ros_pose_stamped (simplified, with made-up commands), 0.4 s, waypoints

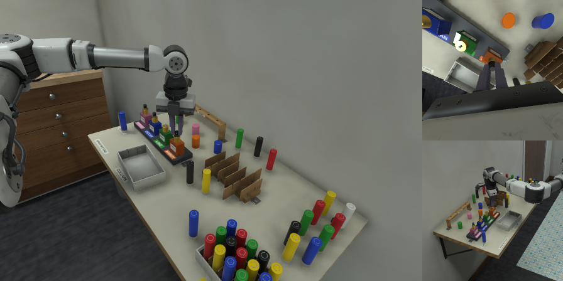R 684 192 109, 0 0 -100, 70 -71 0, 12. Base. Camera 323 -357 521, 57 60 -56, 76 -65 7
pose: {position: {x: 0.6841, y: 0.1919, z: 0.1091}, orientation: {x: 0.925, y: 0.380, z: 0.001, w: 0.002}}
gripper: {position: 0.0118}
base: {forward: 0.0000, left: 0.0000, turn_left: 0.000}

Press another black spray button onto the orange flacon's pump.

pose: {position: {x: 0.6841, y: 0.1919, z: 0.1029}, orientation: {x: 0.925, y: 0.380, z: -0.003, w: 0.001}}
gripper: {position: 0.0000}
